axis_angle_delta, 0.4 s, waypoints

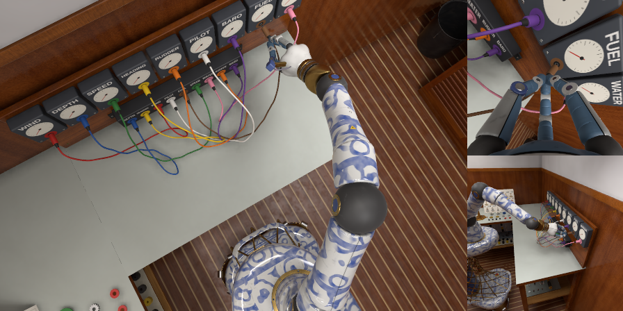R 716 -289 1081, 88 7 -48, 31 -84 45, 0, tips 0 -6 149, 4 4 149, -7 5 149. Base. Camera 342 50 2018, 16 -9 -98, -50 -87 0

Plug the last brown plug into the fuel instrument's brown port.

position: 0.6 -0.1 -0.1; rotation: -0.01 0.78 0.62 1.6; thumb: 0.0 1.1 -0.5; index: -1.1 -0.8 -0.6; middle: 1.0 -0.7 -0.6
